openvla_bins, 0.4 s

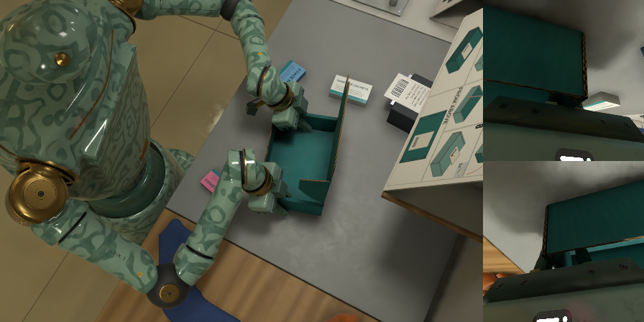R 103 103 1183, 49 43 76, 23 -90 36, 34. L 168 -96 1259, 57 40 72, 22 -91 34, 9. Base. Camera 1161, -10 -38 -92

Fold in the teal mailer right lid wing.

128 128 128 128 128 128 0 128 128 128 128 128 128 0 128 128 128
